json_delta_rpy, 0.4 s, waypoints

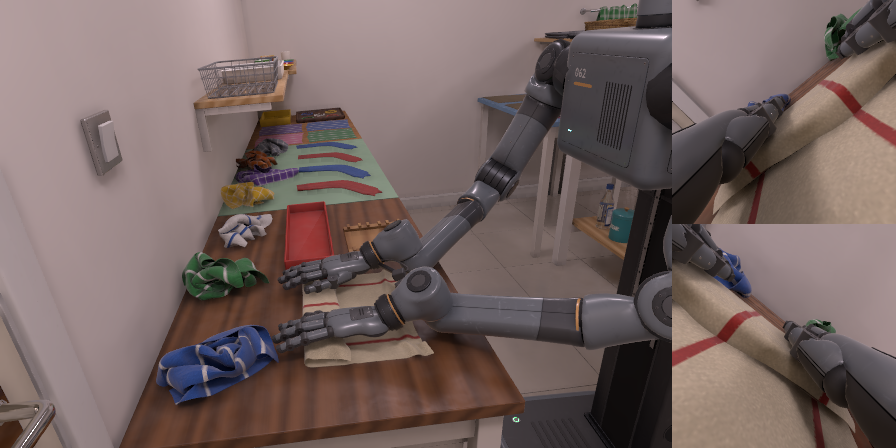R 661 -39 771, 44 1 -90, 90 3 44, 28, tips 58 103 74, 33 142 96, 6 153 101, -22 144 97. L 658 143 773, 44 2 -90, -90 -2 -44, 29, tips 58 -103 74, 34 -144 95, 6 -152 101, -22 -144 97. Base. Camera 632 783 1325, -1 -91 -41, -100 5 -8

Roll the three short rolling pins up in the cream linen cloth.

{"right": {"position": {"x": 0.2, "y": 0.2, "z": -5.0}, "rotation": {"roll": 0.0, "pitch": -0.1, "yaw": 0.0}, "grip": 0.30, "thumb": {"thumb_x": -0.1, "thumb_y": 0.1, "thumb_z": 0.0}, "index": {"index_x": 0.1, "index_y": 0.0, "index_z": 0.0}, "middle": {"middle_x": 0.0, "middle_y": 0.3, "middle_z": -0.1}, "ring": {"ring_x": 0.0, "ring_y": -0.6, "ring_z": 0.8}}, "left": {"position": {"x": -0.9, "y": 0.1, "z": -4.1}, "thumb": {"thumb_x": -0.6, "thumb_y": 0.0, "thumb_z": 0.2}, "index": {"index_x": -0.1, "index_y": -0.3, "index_z": 0.0}, "middle": {"middle_x": 0.0, "middle_y": -0.9, "middle_z": -0.1}, "ring": {"ring_x": -0.3, "ring_y": -0.4, "ring_z": -0.3}}}
